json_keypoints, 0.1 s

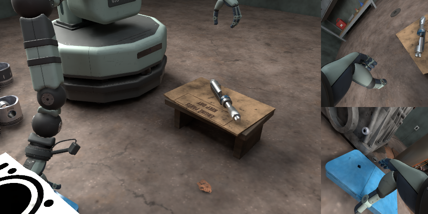R 415 -605 26, 20 -4 -98, 13 -99 7, 81, tips 13 -28 92, 17 107 92, 3 107 93, -10 108 91. L 460 173 306, -2 -10 -99, -97 -24 5, 47, tips 13 -9 104, 17 -69 105, 3 -69 105, -10 -69 103. Camera 970 -806 624, -54 66 -53, 77 64 0
{"right": {"points": [391.9, -600.1, 143.4, 409.0, -555.3, 22.4, 422.0, -654.8, 29.2], "thumb": [13.1, -27.9, 92.1], "index": [17.4, 106.5, 92.3], "middle": [3.4, 107.1, 93.2], "ring": [-10.5, 107.8, 90.6]}, "left": {"points": [462.6, 185.2, 425.5, 427.5, 165.5, 307.6, 492.2, 181.3, 304.6], "thumb": [13.0, -9.4, 104.3], "index": [17.4, -68.6, 104.9], "middle": [3.4, -68.9, 105.2], "ring": [-10.0, -68.6, 102.5]}}

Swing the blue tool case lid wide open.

{"right": {"points": [392.6, -599.3, 135.2, 409.8, -554.8, 14.1, 422.9, -654.3, 21.2], "thumb": [13.0, -28.1, 91.9], "index": [17.3, 106.6, 92.2], "middle": [3.3, 107.2, 93.1], "ring": [-10.5, 107.8, 90.7]}, "left": {"points": [462.6, 185.5, 425.4, 427.6, 165.7, 307.6, 492.2, 181.5, 304.6], "thumb": [13.1, -9.7, 104.3], "index": [17.3, -68.6, 104.9], "middle": [3.7, -69.7, 105.1], "ring": [-9.9, -68.8, 102.5]}}
